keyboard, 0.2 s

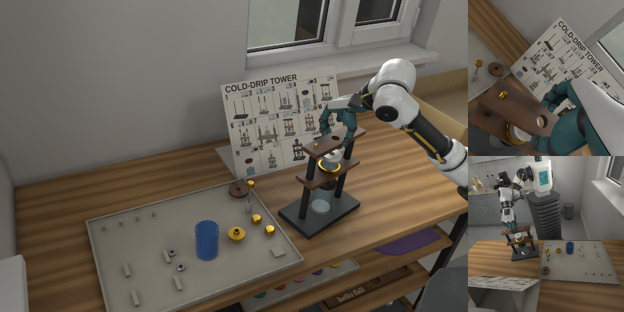R 278 563 854, 1 100 1, -62 -1 79, 42, tips 15 17 124, 23 75 125, 7 75 126, -10 43 56, -22 42 51. Base. Camera 825, 2 60 80, 100 -4 0

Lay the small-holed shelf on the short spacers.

> f5 x15
